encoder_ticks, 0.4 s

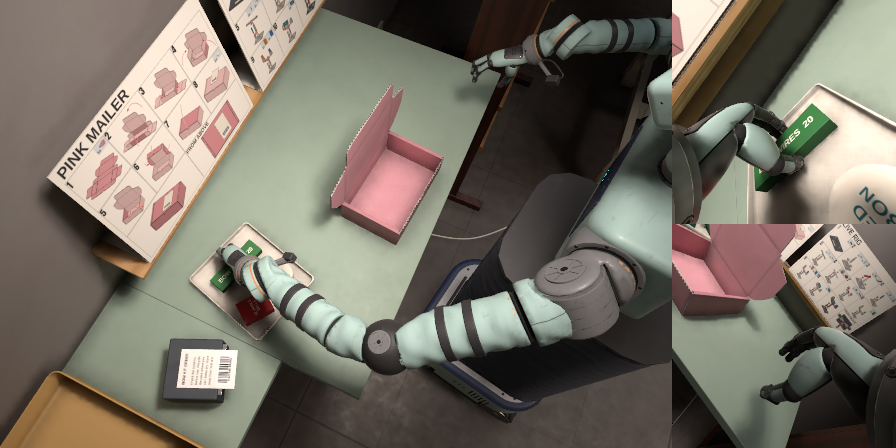R joints 7 66 -13 134 64 -66 45, 399 -256 149, 16 7 -98, 89 41 17, 49, tips 13 8 104, 18 70 106, 3 70 105. L joints 47 54 -51 53 84 -30 7, 626 430 22, 14 -1 -99, -99 7 -14, 35, tips 13 -16 104, 17 -63 105, 3 -63 105. Torso joints 300. Base. Camera 215 633 1178, 23 -33 -92, -81 -59 1
2123,2800,1901,3575,2777,1298,2559,49,13,8,104,18,70,106,3,70,105,2580,2662,1463,2647,3000,1703,2123,35,13,-16,104,17,-63,105,3,-63,105,300,0,0,2048

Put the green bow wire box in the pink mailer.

2122,2800,1902,3576,2776,1298,2559,50,13,8,104,18,71,106,4,70,106,2596,2756,1469,2794,2954,1622,2281,20,15,-37,100,17,-49,102,3,-55,103,300,0,0,2048
